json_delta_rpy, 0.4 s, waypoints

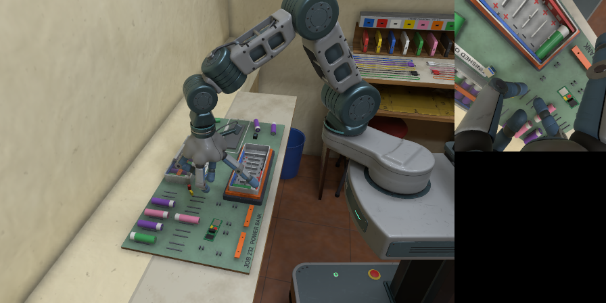R 543 -15 74, -1 0 -100, 23 97 -1, 21, tips 0 -20 157, 126 0 136, 0 20 157, -20 0 125. Base. Camera 458 687 686, 4 -81 -59, -100 -2 -3

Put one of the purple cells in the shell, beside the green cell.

{"arm": {"position": {"x": 126.3, "y": 17.7, "z": -23.7}, "rotation": {"roll": 0.3, "pitch": -0.6, "yaw": 0.0}, "thumb": {"thumb_x": 0.0, "thumb_y": 0.1, "thumb_z": 0.0}, "index": {"index_x": -0.1, "index_y": 0.0, "index_z": 0.3}, "middle": {"middle_x": 0.0, "middle_y": -0.1, "middle_z": 0.0}, "ring": {"ring_x": -0.1, "ring_y": 0.0, "ring_z": 0.3}}, "base": {"forward": -0.1, "left": 0.0, "turn_left": 0.0}}
